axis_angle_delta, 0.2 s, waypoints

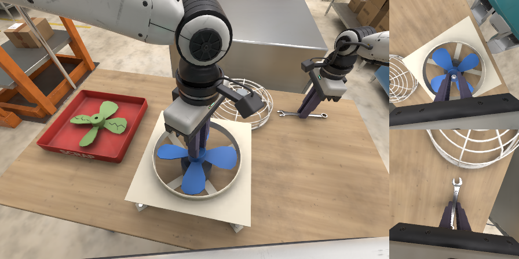R 550 -423 13, 0 0 -100, 98 -17 0, 12. L 359 -26 135, 0 1 -100, -79 61 1, 21. Base. Head -4 53. Camera 144 -5 491, 60 -4 -80, -7 -100 0

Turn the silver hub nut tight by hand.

right position: 0.0 0.0 0.1; gripper: 0.0
left position: -0.1 0.0 0.1; rotation: 0.00 -0.04 1.00 10.6; gripper: 0.7
base: 0.0 0.0 0.0
head: 0.1 0.0
